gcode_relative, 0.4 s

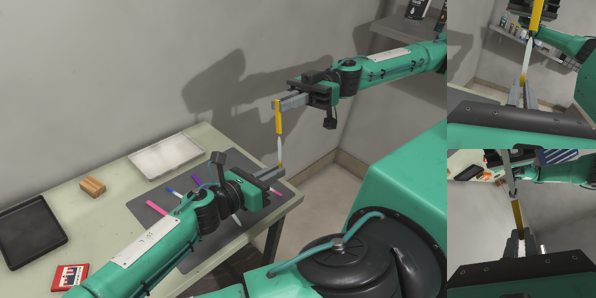R 418 25 306, 0 100 -1, -97 0 26, 12. L 378 42 157, 0 -100 0, -97 0 26, 8. Camera 16 495 684, 60 -48 -64, -60 -80 5

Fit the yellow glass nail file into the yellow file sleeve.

T1 G91 G1 X0.0 Y0.0 Z0.0 A0.0 B0.0 C0.0 S0.0
T2 G91 G1 X0.8 Y0.4 Z3.8 A0.0 B0.0 C0.0 S0.0
